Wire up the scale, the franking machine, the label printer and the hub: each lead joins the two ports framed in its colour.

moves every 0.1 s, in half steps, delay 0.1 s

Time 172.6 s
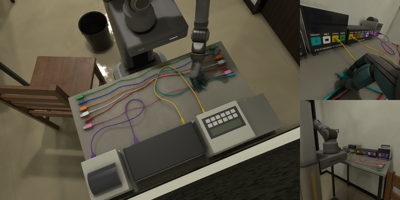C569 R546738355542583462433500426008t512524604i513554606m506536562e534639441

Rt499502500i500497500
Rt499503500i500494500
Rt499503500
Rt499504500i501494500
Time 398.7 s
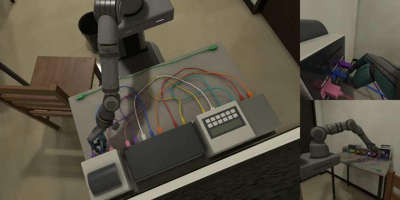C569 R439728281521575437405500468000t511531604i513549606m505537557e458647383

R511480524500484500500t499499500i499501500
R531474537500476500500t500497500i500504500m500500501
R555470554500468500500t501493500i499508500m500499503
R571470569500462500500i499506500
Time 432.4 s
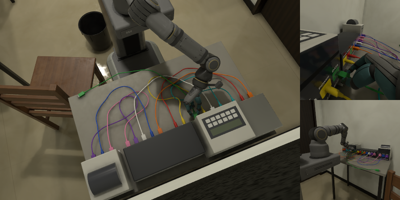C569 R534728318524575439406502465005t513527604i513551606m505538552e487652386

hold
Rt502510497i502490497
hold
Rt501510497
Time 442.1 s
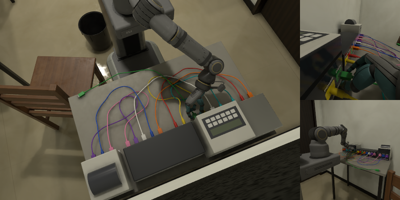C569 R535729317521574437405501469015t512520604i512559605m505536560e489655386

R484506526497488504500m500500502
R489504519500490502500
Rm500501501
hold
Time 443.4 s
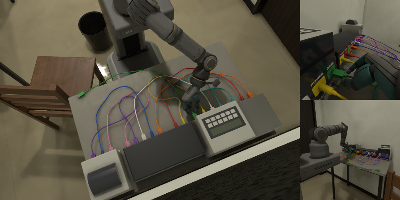C569 R532730320524574438407500464006t512525604i513552605m505537562e486651386

Rt500503500i500495500
Rt500503500i501495500
Rt500504500i501494500
Ri501495499
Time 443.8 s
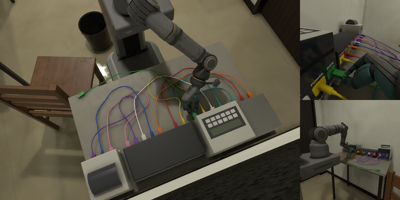C569 R532730320524574438407500464001t513528604i513547606m505537562e486651386

Rt501500500i500498499
Rt501505499i501493498m500500499
Rt501509497i502489496m500500497
Rt501512496i502487495
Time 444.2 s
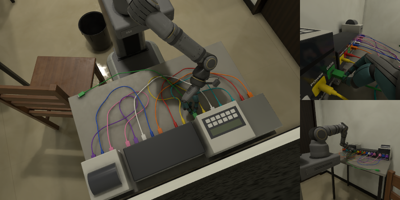C569 R532730320524574438407500464000t513529605i514545606m505537562e486651386

Rm500500497
Rm500500497
R504496501
R508494501m500500497
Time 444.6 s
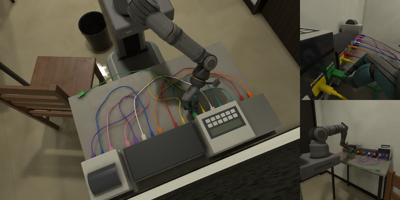C569 R532730320524574438407500464000t513530604i514544606m505537557e486651386

R510494499
R509496495500502500500
R505498493500504500500m500500498
R505498491
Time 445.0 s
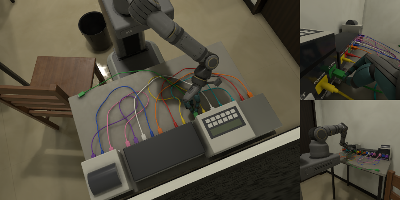C569 R534729320523575438406500465000t512530604i514545606m505537555e488652386

R503498490
Rm500501498
hold
hold
R502500488
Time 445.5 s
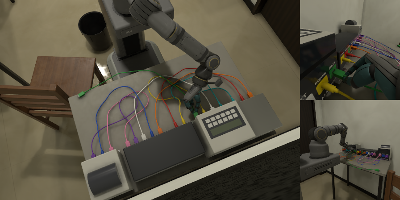C569 R534729320523575437406500466000t512530604i514545606m505538552e488652386

R500500488
R502500486498502500500
R502500484
R504500484
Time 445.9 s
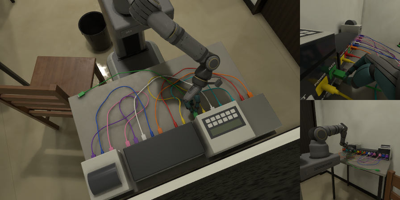C569 R534729320522574437406500467000t511531604i514545606m505538552e488653386

R504500486500502500500
hold
hold
hold
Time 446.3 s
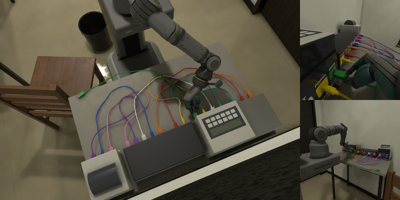C569 R533729319521575437405500468000t510531604i514545606m505538552e489653386

R506500487
R508502485
R510502483498500498500
R509500481498502498500
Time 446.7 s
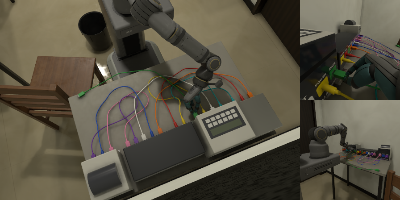C569 R534729319521575437405500468000t510531604i514546606m505538552e489653386

hold
hold
hold
hold
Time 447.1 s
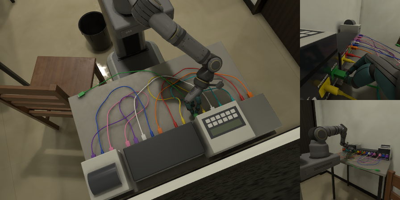C569 R534729318520575437405500470000t511532603i513546606m505538552e489654386

hold
R501500496498496500500
R497498504498494500500t503506499i502491497m500500502
R495488509500492500500t502500500i500499499m500499506
R490476513t502498500i500503499
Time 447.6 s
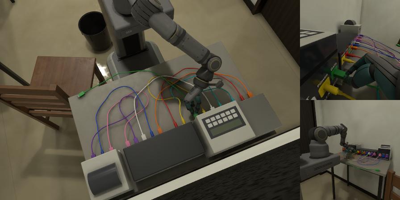C569 R534729319522574436405500468000t512531604i514546606m505538553e488652386

R476468513502504500500t501492500i499509499m500499507
R456468512502518500500t500492500i499511499m500499504
R428470512504532503500i499507500m500499503
R403472516506540503500t500498500m500500502e458472496
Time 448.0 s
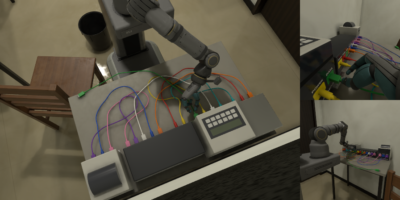C569 R529724321519575436404500472009t513524604i513555605m506536561e484647386

R385478524506542501500e446468496
R376488531506540501500e440468497
R376494535506538501500
R374496534506540501500
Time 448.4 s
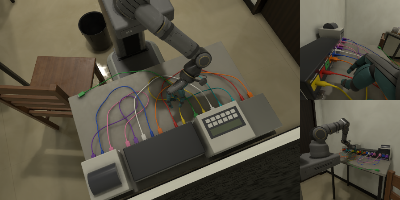C569 R509721325503577436400500496010t513523604i513556605m506536562e474641386

R374496534506540501500
R374496534506540501500
R374496534506538499500
R374496534506538499500
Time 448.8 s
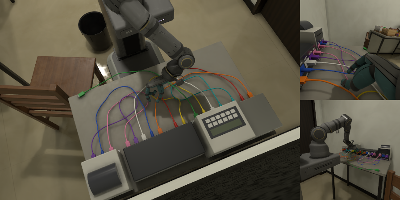C569 R486720332488579440402500520010t513523604i513556605m506536563e464635388

R374498534506538499500
R376498535506540499500e441482520
R376500535504540499500e441484520
R376504535504538499500e443488520
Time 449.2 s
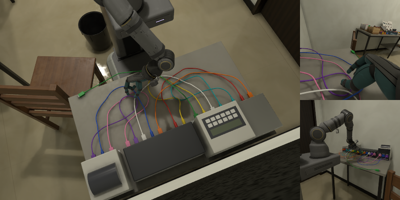C569 R464720338476581447409500542010t513523604i513556605m506536563e453631392

R374508532504538499500e447490521
R376514533505538497500e447496519
R376520533505536497500e449502517
R380524533505534497500e449508515
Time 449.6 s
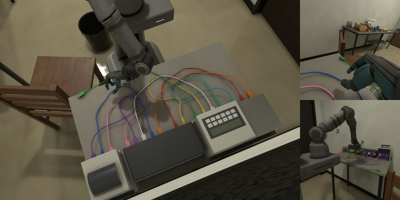C569 R441722344466583456421501562010t513523604i513556605m506536563e444630395

R387528530504532499500
R399528526504530499500
R418526521502524498500
R439520516502518498500
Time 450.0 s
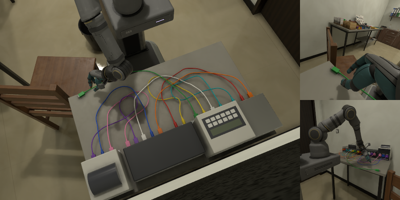C569 R421727350459584465435500576010t513523604i513556605m506536563e436632397

R464512509
hold
hold
hold
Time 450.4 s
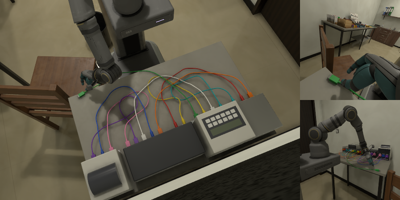C569 R415729352458585468440500580010t513523604i513556605m506536563e435633397

hold
hold
hold
R502500498
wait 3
R493510495500502500500
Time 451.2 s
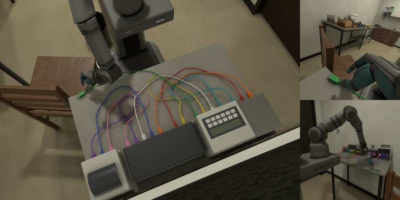C569 R415729352458585468439500580010t513523604i513556605m506536563e435634397

R485520490
R478532483498504500500
R477538480498504500500
R480538485
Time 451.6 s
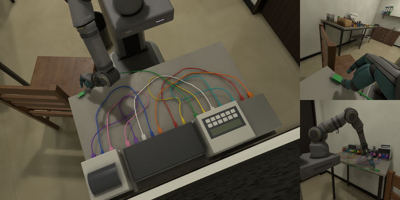C569 R412733350457585468441500581010t513523604i513556605m506536563e434636396

R489536490
R494526497500500500500
R500518500
R500508500
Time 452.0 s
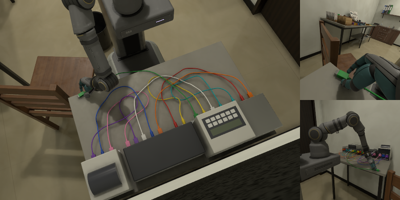C569 R410739348457585469442500581010t513523604i513556605m506536563e433642393

hold
hold
Rt499504500i500496500
hold
Ri500496500
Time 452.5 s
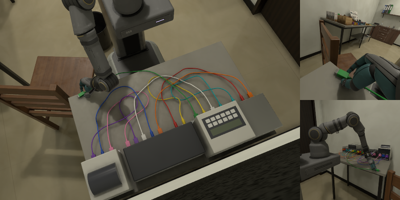C569 R410739348457585468442501581007t514525604i513554605m506536563e433642393

Rt499504500i500495500
Rt499502499i500498499
Rt500506498i501494498m500500498
Rt500510497i501491497m500500497
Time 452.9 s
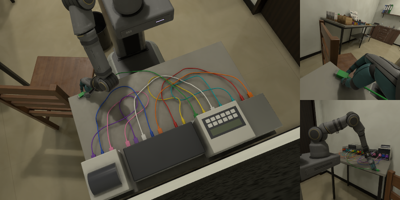C569 R410739348457585468442501581006t514525604i513552605m506536563e433642393

hold
Rt500510497i501491497m500500497
Rt500511497m500500497
hold
Rt500509498i501492498m500500497
Rt500510497i502491497
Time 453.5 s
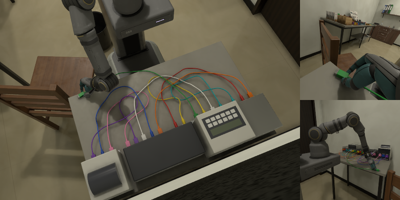C569 R410739348457585469442501581005t514526604i513551605m506537557e433643393

Rm500500497
R503496496t501518494i503483494
R505486491500496500500t502527488i504475487m500501498
R511470481498492500500t502525489i504476488
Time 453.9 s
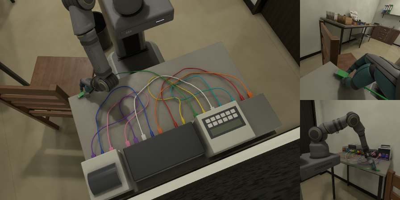C569 R411739348457585468441501581004t513527604i514551605m506537554e434642393

R516454470500486500500t501517494i502483493m500501499
R525438455500478500500t501512496i501488496
R537426439500470500500
R551426428500462500500t502513496e521470507
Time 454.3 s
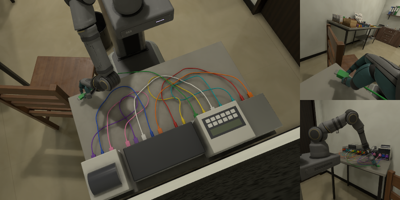C569 R415729340462585463432501573005t513527604i513551605m506538553e436637394

R562440422500458500500
R570460423502456500500
R576478424502454498500
R579490427502454500500
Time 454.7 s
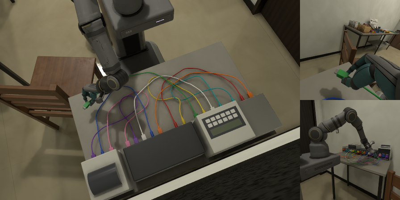C569 R427720326473585455415500553005t514527604i513551605m506538553e441634393

R581496429500454500500
R586496434500454500500t501514495i502486495
R593498441500454498500t501513496i502487496
R604500454500456498500i502487495
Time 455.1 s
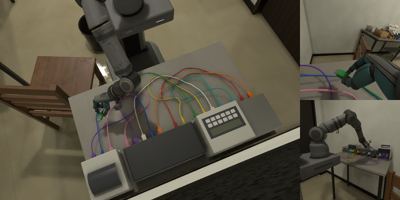C569 R443720314486586450404500527005t514527604i513551605m506538553e446636390

R614502468500456500500e528508488
R622504483500458500500
R626506498500462500500
R626510510500466500500
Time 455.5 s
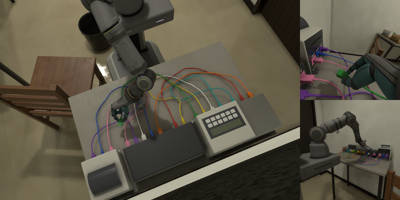C569 R461720310498586449400500504005t514527604i513551605m506538553e450637388

R625510518500468500500
R625514516500468500500
R624518510500466498500
R615522498500468498500
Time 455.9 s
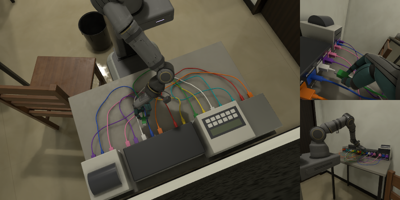C569 R487723313509586450402500482005t514527604i513551605m506538553e461639386

R597524488500470500500
R573524482500476500500
R549518483502482500500
R528512488500488500500e507520493
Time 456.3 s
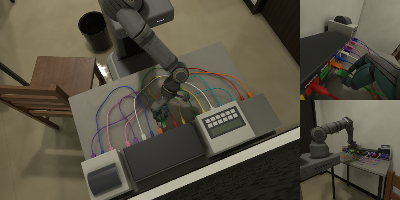C569 R502727310517586452406500466005t514527604i513551605m506538553e467644384

hold
hold
hold
hold
hold
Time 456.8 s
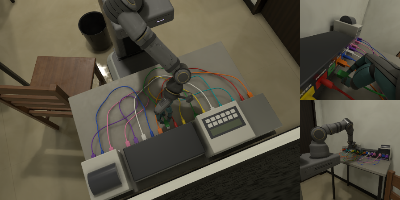C569 R503728310518586452407500464005t514527604i513551605m506538553e467645384

hold
R498498500
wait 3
R499500492500502500500t502512496i502489496
R500502484t501511497i501490497
R503502482t501510497
R502500484i502491497
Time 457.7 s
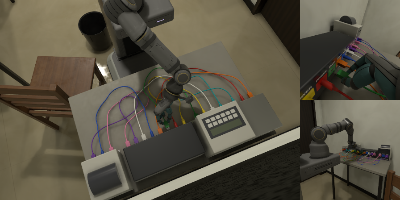C569 R503728308518586452406500465005t514527604i513552605m506538553e468647383

R502500488
R503500492500502500500t501509497
R505500493500506500500i501491497
R507498491500510500500t502511496i501489496
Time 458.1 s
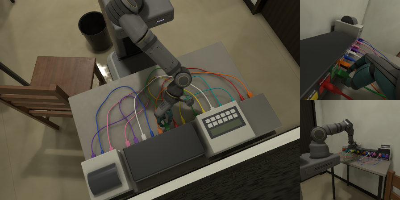C569 R504728306517586452406500465005t513527604i514552605m506538553e469648383

R505500493500510500500t503513496i502487496
Rt503516495i502485495
R501500496t504518494i503483494
Rt504519493i503481492
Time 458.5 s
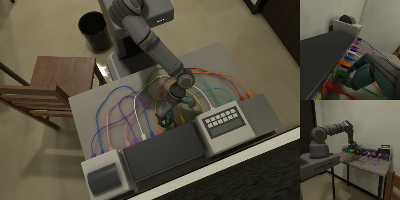C569 R505728306515586452405500470005t512527604i513551605m506538553e471650383

Rt505520492i504480491
Ri504480492
Ri504481492
hold
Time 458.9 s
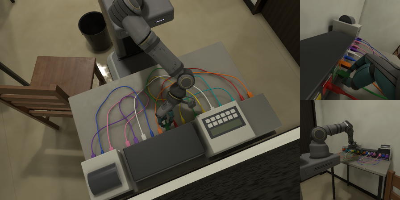C569 R505728306515586452405500470004t513528604i513551605m506538553e471650383

hold
Rt506518493i497479490
hold
Rt508518493
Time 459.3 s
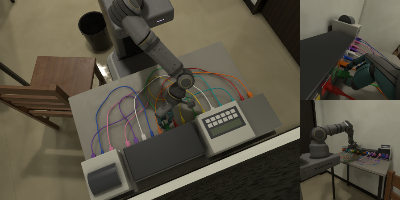C569 R504728306515586452405500470003t511529603i519551605m506538553e471650383

Rt509520492i504482492
hold
hold
Ri498479491
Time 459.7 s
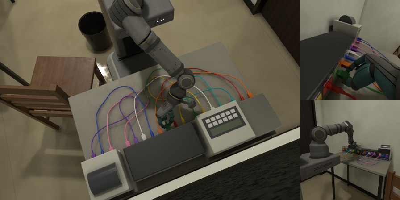C569 R505728306515586452405500470004t513528604i520551605m506538553e471650383

hold
hold
R498500498500498500500t508520492i501481491
R499500496500496500500
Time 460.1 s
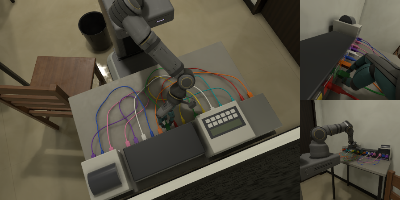C569 R505728306515586452405500470004t513527604i514551605m506538553e471650383

hold
R501498494500496500500
hold
R499498492
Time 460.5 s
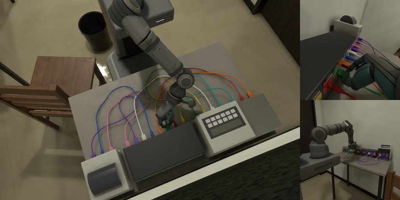C569 R505728306516586452405500467005t514527604i517551605m506538553e470649383

hold
R501500492
R501502492
Rt508521492
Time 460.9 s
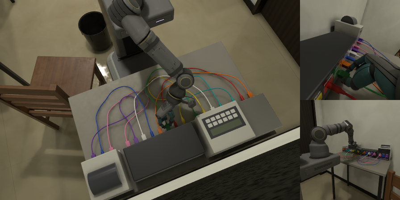C569 R505728305517586452406500467005t514527604i517551605m506538553e470649383

hold
hold
R503500490498506500500t509525489i502477489
R506502487498510500500t509536479i505466479
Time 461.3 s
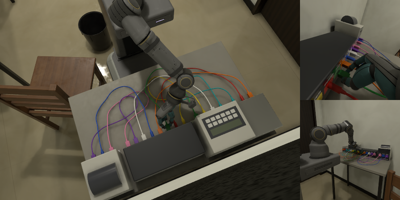C569 R505728305517586452406500467005t515527604i517551605m506538553e471649383

R508502485500512500500t509538477i507466478
R504500484500512500500t509539476
R504500484
hold
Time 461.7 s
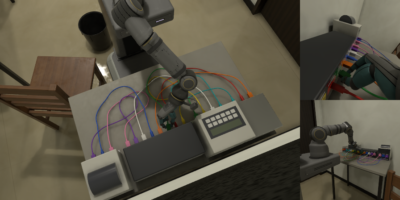C569 R506728305513586451404500473004t516528604i513550604m506538553e474652382

Rt503538477i508464476
hold
hold
hold
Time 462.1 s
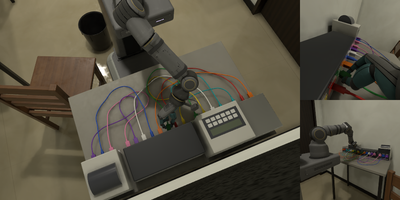C569 R506728304512586451403499474003t512528603i513551605m506538553e474653382

hold
hold
hold
R501502494500498498500
R499504494500494498500t509537478i509463475
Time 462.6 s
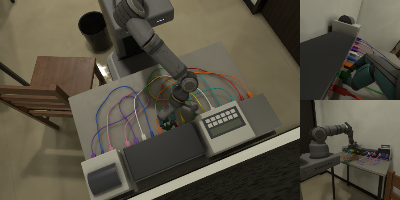C569 R506728303512586451403500475003t511529603i513551605m506538553e474653382

R497504492500494500500
R497502490500494500500
hold
hold
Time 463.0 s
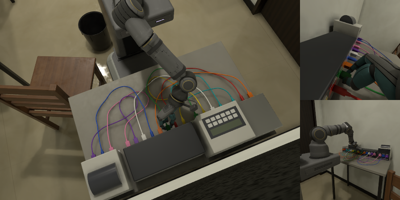C569 R506728303514586451404500472003t512528603i513551605m506538553e473652382

R501502492500498500500
hold
hold
R499502496500496500500
R496502499500494500500t510538477i509464476
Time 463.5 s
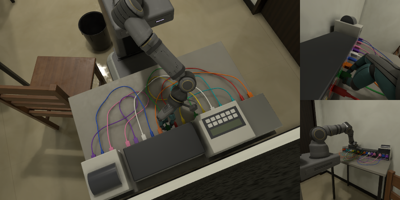C569 R506728303515586452404500471003t511528603i513551605m506538553e473652382

R494502501500492500500
R493502503500492500500
hold
hold
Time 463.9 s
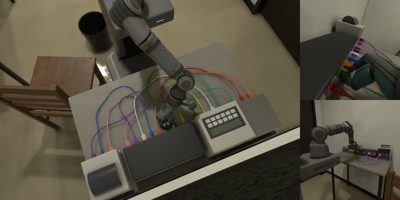C569 R505729303517586452406500466004t514528604i513550605m506538553e471650382

hold
R496500499492500497500t505531484i506472484
R498500502485498494500t502511496i502489496
R495496507477498491500t500499500i500501500
